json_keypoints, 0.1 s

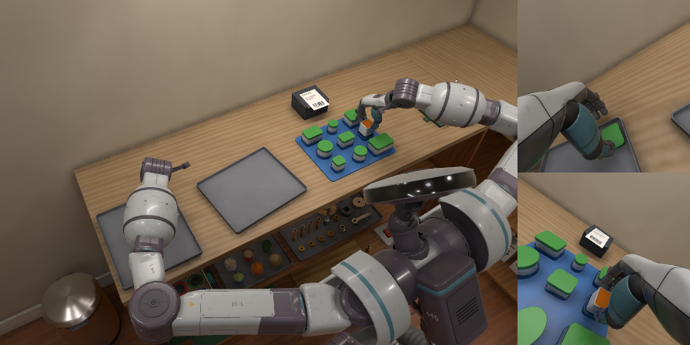R 673 -396 75, -1 0 -100, 100 -7 -1, 39, tips 22 29 153, 33 88 154, 8 88 154. L 852 433 51, 1 0 -100, -100 -4 -1, 58, tips 21 -19 153, 34 -98 155, 9 -97 154. Base. Camera -148 640 1248, 55 -35 -76, -55 -84 -1
{"right": {"points": [673.4, -395.8, 195.3, 643.6, -393.7, 75.4, 702.0, -397.7, 75.1], "thumb": [21.5, 29.0, 153.0], "index": [33.5, 87.8, 154.5], "middle": [8.4, 88.0, 154.0]}, "left": {"points": [850.6, 433.0, 171.2, 813.1, 431.7, 50.7, 891.3, 435.0, 51.7], "thumb": [21.4, -18.7, 153.1], "index": [33.6, -97.5, 154.5], "middle": [9.1, -97.5, 154.5]}, "base": [0.0, 0.0, 0.000]}

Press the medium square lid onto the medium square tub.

{"right": {"points": [674.3, -395.5, 182.3, 651.9, -393.8, 62.4, 695.5, -396.7, 62.2], "thumb": [24.5, 62.7, 142.1], "index": [31.6, 68.9, 149.5], "middle": [7.7, 70.2, 148.0]}, "left": {"points": [873.3, 435.4, 169.9, 842.4, 434.2, 47.5, 920.6, 438.9, 52.9], "thumb": [21.4, -19.5, 153.1], "index": [33.4, -97.0, 154.4], "middle": [9.3, -97.9, 154.5]}, "base": [0.0, -0.1, 0.000]}
